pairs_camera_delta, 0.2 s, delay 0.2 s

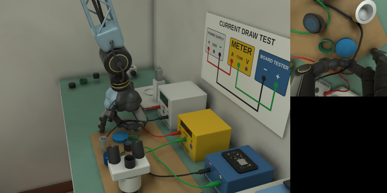R -55 110 959, 11 80 59, -90 -17 40, 0, tips 0 -10 159, 30 95 176, 0 7 161, -30 95 176. Camera 1321, -1 -89 -45

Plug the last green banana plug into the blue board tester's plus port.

position x=-5 y=+2 z=-3 rotation rx=-5.1 ry=-9.3 rz=-2.7 thumb thumb_x=+0 thumb_y=+10 thumb_z=-6 index index_x=+0 index_y=-1 index_z=+0 middle middle_x=+0 middle_y=-16 middle_z=-10 ring ring_x=+0 ring_y=+0 ring_z=+0
